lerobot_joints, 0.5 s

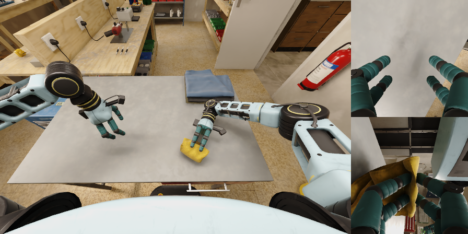R joints 73 32 -111 76 -20 100 57, 296 -85 199, -89 44 -7, -6 3 100, 2, tips 19 -4 128, 19 15 130, -19 12 130, -19 -7 127. L joints 70 75 -64 133 95 -92 77, 357 229 266, 0 -14 -99, -94 -34 5, 58, tips 19 37 131, 19 -37 131, -19 -37 131, -19 38 131. Torso joints 693. Base. Head 0 55. Camera 126 1 661, 57 0 -82, 0 -100 0
{"right_j1.pos": 73.0, "right_j2.pos": 32.1, "right_j3.pos": -110.5, "right_j4.pos": 76.2, "right_j5.pos": -19.6, "right_j6.pos": 100.0, "right_j7.pos": 56.5, "right_grip.pos": 2, "right_thumb_x.pos": 18.7, "right_thumb_y.pos": -3.7, "right_thumb_z.pos": 127.9, "right_index_x.pos": 18.6, "right_index_y.pos": 14.9, "right_index_z.pos": 130.1, "right_middle_x.pos": -18.6, "right_middle_y.pos": 11.7, "right_middle_z.pos": 129.6, "right_ring_x.pos": -18.6, "right_ring_y.pos": -7.0, "right_ring_z.pos": 126.5, "left_j1.pos": 69.9, "left_j2.pos": 75.0, "left_j3.pos": -63.5, "left_j4.pos": 132.7, "left_j5.pos": 95.3, "left_j6.pos": -91.8, "left_j7.pos": 77.1, "left_grip.pos": 52, "left_thumb_x.pos": 19.0, "left_thumb_y.pos": 37.5, "left_thumb_z.pos": 131.4, "left_index_x.pos": 18.6, "left_index_y.pos": -37.1, "left_index_z.pos": 130.9, "left_middle_x.pos": -18.6, "left_middle_y.pos": -37.3, "left_middle_z.pos": 131.4, "left_ring_x.pos": -18.6, "left_ring_y.pos": 37.6, "left_ring_z.pos": 131.1, "t1.pos": 692.7, "forward.pos": 0.0, "left.pos": 0.0, "turn_left.pos": 0.0, "pan.pos": -0.1, "tilt.pos": 54.9}

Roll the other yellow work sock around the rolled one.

{"right_j1.pos": 71.8, "right_j2.pos": 29.5, "right_j3.pos": -110.4, "right_j4.pos": 72.3, "right_j5.pos": -19.4, "right_j6.pos": 101.7, "right_j7.pos": 55.9, "right_grip.pos": 0, "right_thumb_x.pos": 18.5, "right_thumb_y.pos": 17.4, "right_thumb_z.pos": 114.5, "right_index_x.pos": 18.6, "right_index_y.pos": -22.1, "right_index_z.pos": 105.3, "right_middle_x.pos": -18.6, "right_middle_y.pos": -22.9, "right_middle_z.pos": 105.4, "right_ring_x.pos": -18.6, "right_ring_y.pos": 21.6, "right_ring_z.pos": 106.3, "left_j1.pos": 69.9, "left_j2.pos": 75.0, "left_j3.pos": -63.5, "left_j4.pos": 132.6, "left_j5.pos": 95.3, "left_j6.pos": -91.8, "left_j7.pos": 77.0, "left_grip.pos": 52, "left_thumb_x.pos": 19.0, "left_thumb_y.pos": 38.0, "left_thumb_z.pos": 130.9, "left_index_x.pos": 18.6, "left_index_y.pos": -37.7, "left_index_z.pos": 130.9, "left_middle_x.pos": -18.6, "left_middle_y.pos": -37.9, "left_middle_z.pos": 130.8, "left_ring_x.pos": -18.6, "left_ring_y.pos": 38.0, "left_ring_z.pos": 131.0, "t1.pos": 692.7, "forward.pos": -0.1, "left.pos": -0.2, "turn_left.pos": 0.0, "pan.pos": -0.1, "tilt.pos": 54.9}
